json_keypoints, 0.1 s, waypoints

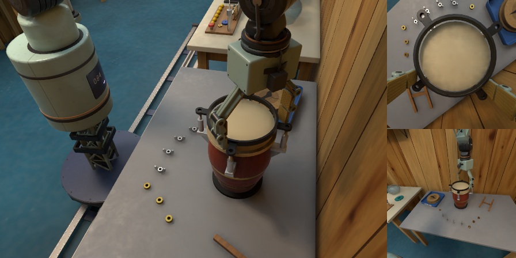R 731 -373 950, 0 0 -100, 84 54 0, 166. Base. Camera 678 -870 1470, -13 68 -72, 99 13 -7
{"arm": {"points": [731.6, -373.3, 1070.3, 653.1, -424.2, 950.6, 809.5, -322.6, 950.0]}, "base": [0.0, 0.0, 0.000]}

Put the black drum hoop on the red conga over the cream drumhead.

{"arm": {"points": [731.5, -373.5, 1065.7, 659.9, -419.4, 945.7, 802.9, -327.4, 945.7]}, "base": [0.1, 0.5, 0.000]}
